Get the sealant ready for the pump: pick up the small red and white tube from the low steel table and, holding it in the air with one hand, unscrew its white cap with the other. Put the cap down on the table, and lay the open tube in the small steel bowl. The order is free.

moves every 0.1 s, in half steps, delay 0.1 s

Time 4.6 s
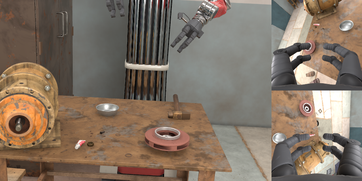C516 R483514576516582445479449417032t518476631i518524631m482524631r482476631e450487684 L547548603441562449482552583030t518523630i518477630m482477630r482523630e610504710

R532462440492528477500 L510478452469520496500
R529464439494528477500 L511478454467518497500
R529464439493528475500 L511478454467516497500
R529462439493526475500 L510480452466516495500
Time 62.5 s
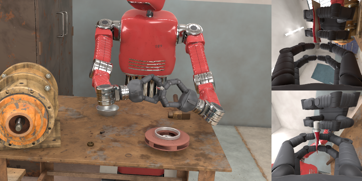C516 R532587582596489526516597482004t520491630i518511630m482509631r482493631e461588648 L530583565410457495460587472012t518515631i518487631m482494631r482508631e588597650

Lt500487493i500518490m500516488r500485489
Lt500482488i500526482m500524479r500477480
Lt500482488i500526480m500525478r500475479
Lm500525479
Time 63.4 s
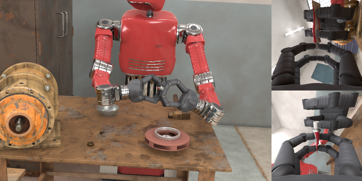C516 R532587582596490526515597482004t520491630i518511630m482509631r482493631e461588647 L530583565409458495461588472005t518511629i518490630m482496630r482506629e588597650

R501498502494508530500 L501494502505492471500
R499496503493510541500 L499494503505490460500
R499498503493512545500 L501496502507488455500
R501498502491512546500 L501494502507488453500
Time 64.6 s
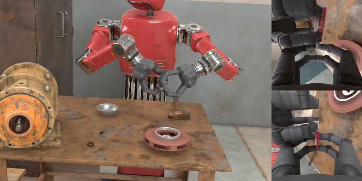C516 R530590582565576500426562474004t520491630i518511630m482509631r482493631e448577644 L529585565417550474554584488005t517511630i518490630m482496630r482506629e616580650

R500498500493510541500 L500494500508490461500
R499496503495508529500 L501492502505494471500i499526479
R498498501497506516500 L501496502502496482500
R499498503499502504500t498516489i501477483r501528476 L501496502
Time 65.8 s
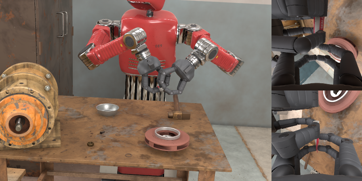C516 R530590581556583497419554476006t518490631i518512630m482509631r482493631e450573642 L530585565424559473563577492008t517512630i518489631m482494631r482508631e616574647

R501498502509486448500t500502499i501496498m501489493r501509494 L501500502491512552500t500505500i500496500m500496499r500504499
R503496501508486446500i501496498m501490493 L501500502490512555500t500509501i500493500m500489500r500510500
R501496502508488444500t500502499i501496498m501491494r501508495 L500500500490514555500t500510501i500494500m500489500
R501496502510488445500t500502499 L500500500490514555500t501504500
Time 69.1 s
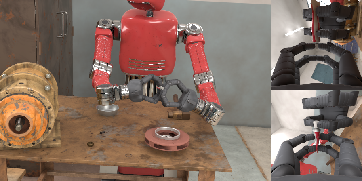C516 R532587582596491525514597481007t518489631i518512630m482509631r482493631e461589648 L529583565409459494462588472004t519509629i518489629m482495629r482505629e589597650

R499496503494506530500 L501494502505494471500
R498498501493510541500e456504503 L501494502507490459500
R501498502493512545500 L501494504507488455500
R501498502491512548500 L501494504509488454500
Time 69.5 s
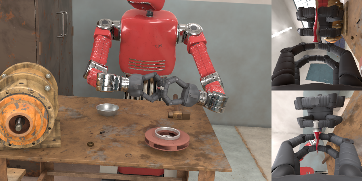C516 R532588582597515520489597477008t518489631i518512630m482509631r482493631e455590649 L529584565402482488485595474004t519509629i518489629m482495629r482505629e598598653

R498498501491512548500 L501492502509490454500
R498496501493512545500 L499492503507490453500
R500498500493512545500 L499492503507490453500
R500498500491510546500 L501494502509488454500
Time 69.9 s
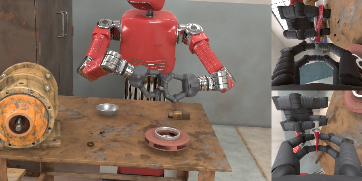C516 R531589582587549510455585474007t518489631i518512630m482509631r482493631e448586648 L529584565404517480522595480004t519509629i518489630m482495629r482505629e610593653

R500498500491510548500 L499492503509488454500
R501498502493512547500 L499492503509490454500e520432478
R501498502493512545500 L499492503509490454500
R498498501493510545500 L499494503509488454500
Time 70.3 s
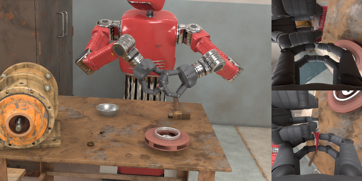C516 R530590582565576499426562475007t518489631i518512630m482509631r482493631e447577644 L529585565417550474554583488004t519509629i518489630m482495629r482505629e617580650

R500496500494508538500 L501492502508490461500
R501496502495508529500 L501494502505492471500
R500498500498504518500 L499496498503496484500
L501492497
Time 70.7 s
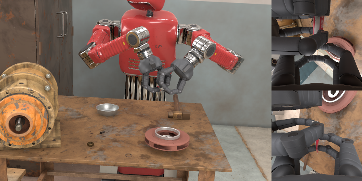C516 R530591581542590492411539478007t518489631i518512630m482509631r482493631e452568641 L530585564435571471574567496004t519509629i518489630m482495629r482505629e614567645

R499498503500500500500 L501494497
R499498503
hold
hold
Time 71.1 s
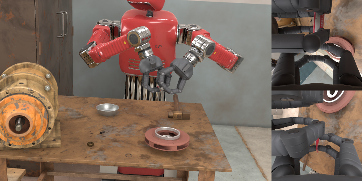C516 R530591581542591492411539478007t518489631i518512630m482509631r482493631e452568641 L530585564435571472575567496004t519509629i518489630m482495629r482505629e614567644

R501496504 L501496497
R499496504 L502494493
R498498507 L503492490
R495498510498498501500 L502494489499500498500
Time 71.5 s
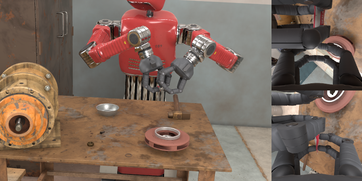C516 R530591582542591492411539478007t518489631i518512630m482509631r482493631e452568641 L530584563435571472574567496004t519509629i518489630m482495629r482505629e613567644

R484502521496492506500 L500502494495500491500
R465508534496484512500e464504506 L496510501492500484500
R445514547495480517500 L493522515490502478500
R429516557493476517500 L490534527487502475500
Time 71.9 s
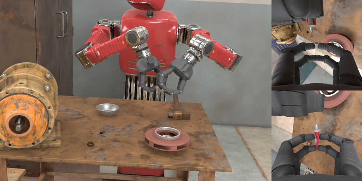C516 R524593587537593492411533469007t518489631i518512630m482509631r482493631e447569642 L530586562441575469580560494004t519509629i518489630m482495629r482505629e612565643

R423520559495476517500 L488548538488502472500
R419520558497478516500 L486554545488502472500
R418522557499478515500e426508526 L485558548489502474500e508510506
R419522554499478515500e417488529 L486560550491502475500e503510503
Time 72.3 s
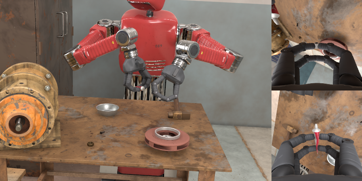C516 R504598601525597494415519452007t518489631i518512630m482509631r482493631e428574648 L528600571458582462591540487004t519509629i518489630m482495629r482505629e614568645

R418524557498480513500e416488534 L484562550493502475500e496514501
R418524557500480513500 L485562548494502477500e489518500
R418530557501478515500t500503498m499493496 L484568546493504475500e485520499
R423530553501476515500 L487564541493504475500i501526480
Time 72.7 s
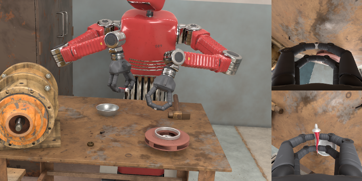C516 R488604612517598496421511440007t518489631i518512630m482509631r482493631e414572654 L525613580472586458596524484004t519509629i518489630m482495629r482505629e613570645

R428532549502474516500 L490558533494504477500
R435536544502474518500e450482533 L492554526496502476500i501526480
R454534531502476516500e469478520 L495544517497502480500i501526480
R474528518503478514500e490494508 L496530508497502486500i501526480
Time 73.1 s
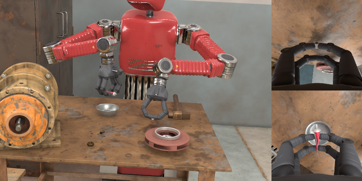C516 R473612622505600498433502426007t518489630i518512630m482509631r482493631e402572663 L523626586486588455598505481004t519509629i518489630m482495629r482505629e608574644

R488518508503486509500 L499516503499502492500i501526480
R497504503 Li501526480
Li501526480
Li501526480
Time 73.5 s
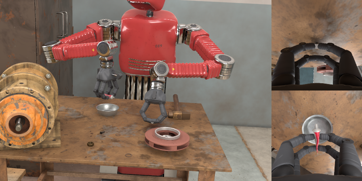C516 R471616624500600500439500421007t518489630i518512630m482509631r482493631e401571664 L523629587490588454598500480004t519509629i518489630m482495629r482505629e605575643

Li502526480
L501500502i502526480
L501502502i502526480
L501506502i502526480
L500506500i502526480
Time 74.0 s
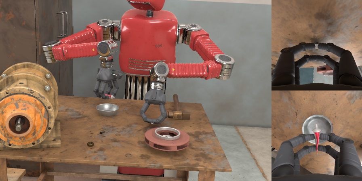C516 R471616624500600500439500421007t518489630i518512630m482509631r482493631e401571664 L523630587490588454598500480004t519509629i518489630m482495629r482505629e606575644

L498506501i502526480
L499504503i502526480
L501496502i502526480
Lt499484489i502526480
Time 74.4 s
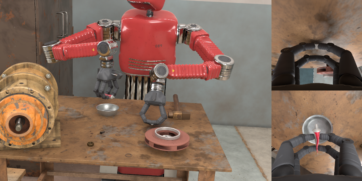C516 R471616624500600500439500421007t518489630i518512630m482509631r482493631e401571664 L523631587490589454598500480004t519509629i518489630m482495629r482505629e605576644

Ri499498500m499493496 Li502526480
Li502526480
Li502526480
Li502526480
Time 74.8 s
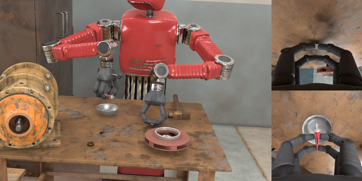C516 R471616624500600500439500421008t518489630i518513631m482509631r482493631e401571664 L523631587490588454598500480004t518509629i518489630m482495629r482505629e605576644

Lt500486491i502523483m500521484r500479484
R500506500i499497499m499493496r499506498 Lt500494496i501511494m500510494r500490494
R502518499 Lt500501500i500501500m500501500r500499500
R504524499 Li500499500m500499500r500501500
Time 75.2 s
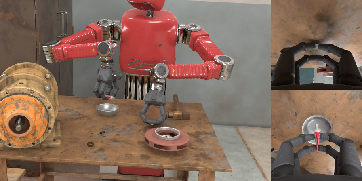C516 R471617623500600500439500421007t518489630i518513631m482509631r482493631e401571664 L523631587490588454598500480005t518510630i518489630m482495629r482505629e605576644

R504522499 L501496502
R502518499 L501494502t500500499m500500499r500500499
R502516499 L499492503t500502499i500499499m500499499r500501499
R502514499 L498484501t500506500i500495500m500494500r500506500
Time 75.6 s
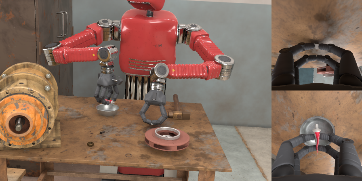C516 R471622623500600500439500421007t518489630i518513631m482509631r482493631e401574664 L523631587490589454598500480009t518512630i518487630m482493630r482507630e606576644

R500512500i499497499m499493496r499506497 L500476500t501511501i500490500m500488501r500512501
R500510500 L501464502t501508500
R501508502 L501456502t500503500i500496500m500492501r500508501
R501506502 L500456500t500499500i500501500
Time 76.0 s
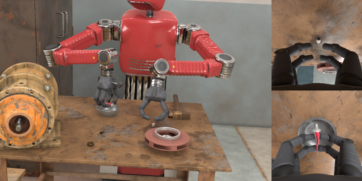C516 R472626623500600500439500421007t518489630i518513631m482509631r482493631e402576665 L523624587490588454598500480027t519521630i518478630m482482631r482518630e606573643

R501506502 L500456500r500502500
Ri499497499m499493496r499506497 L501468502
Ri499497498m499493496r499506497
R500498500i499497498m499493496r499506497
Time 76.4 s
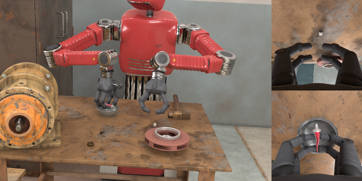C516 R472627623500600500439500421007t518489630i518513631m482509631r482493631e402576665 L523618587490588454598500480024t518520630i518480630m482480631r482520631e606570642

Ri499497499m499493496r499506497
Ri499497499m499493496r499506497
R501498502i499497499m499493496r499506497
R501502502i499497499m499493496r499506497
R501504502i499497499m499493496r499506497
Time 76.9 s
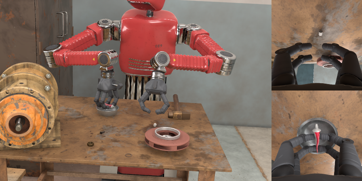C516 R472627623500600500439500421007t518489630i518513630m482509631r482493631e402576665 L523618587490588454598500480024t518520631i518480630m482480631r482520631e606570642

R498504501i499497499m499493496r499506497
R498502501i499497499m499493496r499506497
Ri499497499m499493496r499506497
Ri499497499m499493496r499506497 L500496500
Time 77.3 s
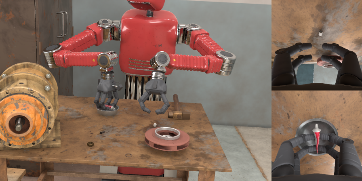C516 R471628623500600500439500421007t518489630i518513630m482509631r482493631e402577665 L523618587490588454598500480024t518520630i518480630m482480631r482520631e606570642

Ri499497499m499493496r499506497
Ri499497499m499493496r499506497
Ri499497498m499493496r499506496
Ri499497498m498493496r499506496
Ri499497499m498493496r499506497
Ri499497499m498493496r499506497
Ri499497499m498493496r499506497 L501498502
Rt500502499i499497499m499494497r499505497
R501496502t500501500i500499500m499498499r499502499
Rt500499500i500501500m500501500r500500501
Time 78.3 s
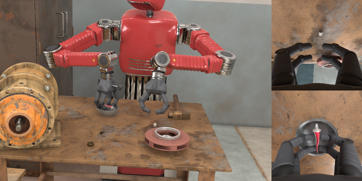C516 R471628623500600500439500421007t518489630i518513630m482509631r482493631e402577665 L523618587490588454598500480024t518520631i518480630m482480631r482520631e606570642

R500494500r500499500
R500492500i500501500m500501500
R501492502t500499500i500501500r500499500
R501490502t500497500i500502500m500502500r500497500
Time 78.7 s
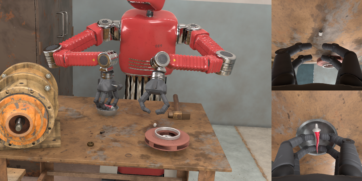C516 R472628623500600500439500421010t518488631i518514631m482511632r482492632e402577665 L523619587490588454598500480024t518520631i518480630m482480631r482520631e606570642

R500478500t500494500i500506500m500507499r500492499
R500466500t500491500i500509500m500510499r500488499
R501450502t500491501i500510500m500511500r500488500
R501432502t500495500i500506500m500507500r500492500
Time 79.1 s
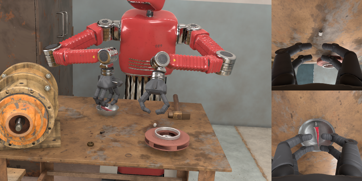C516 R472623623500600500439500421024t518481631i518520631m482517631r482483631e402575664 L523619587490588454598500480024t518520630i518480630m482480631r482520631e606570642

R501420502i500502500m500504500e497450486
R501420502i500499500e497440484
R499444503e499460490
hold
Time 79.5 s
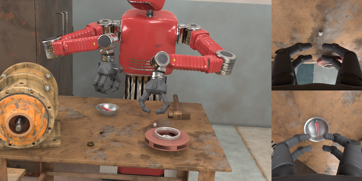C516 R472607623500600500439500421031t518477631i518524631m482523631r482477631e401566662 L523618587490588454598500480024t518520631i518480630m482480631r482520631e606570642

R500494500
hold
hold
hold
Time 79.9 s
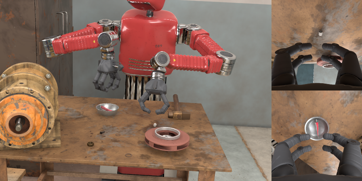C516 R472606623500600500439500421030t518477631i518523631m482523631r482477631e401564661 L523619587490588454598500480024t518520631i518480630m482480631r482520631e606570642

hold
hold
hold
hold
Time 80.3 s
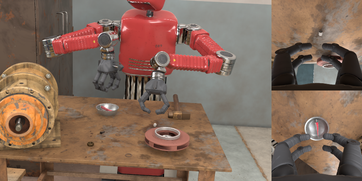C516 R472606623500600500439500421030t518477631i518523631m482523631r482477631e401564661 L523618587490588454598500480024t518520631i518480630m482480631r482520631e606570642

done
